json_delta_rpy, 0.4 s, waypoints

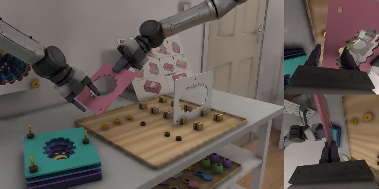R 84 -20 204, 29 71 -64, -24 -60 -77, 4. L 127 80 121, -24 -60 -76, -29 -70 65, 58. Base. Camera -508 675 400, 55 -78 -29, -81 -58 0

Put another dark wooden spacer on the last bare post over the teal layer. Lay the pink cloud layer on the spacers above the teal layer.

{"right": {"position": {"x": 0.0, "y": 0.0, "z": 0.2}, "grip": 0.00}, "left": {"position": {"x": 0.2, "y": 0.3, "z": 0.2}, "grip": 0.19}, "base": {"forward": 0.0, "left": -0.1, "turn_left": 0.0}}
